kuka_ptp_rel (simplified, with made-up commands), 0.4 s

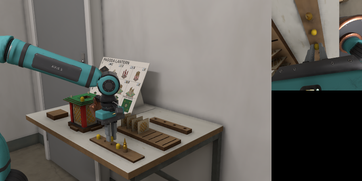R joints 23 -14 126 0 68 -126, 454 -167 40, 0 0 -100, -98 -22 0, 16. Camera 22 -1142 502, 48 84 -25, 87 -50 -2

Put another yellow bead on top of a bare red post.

PTP_REL {A1 -4.90, A2 -3.76, A3 -6.11, A4 -0.01, A5 9.87, A6 4.91}
GRIP(0.0)
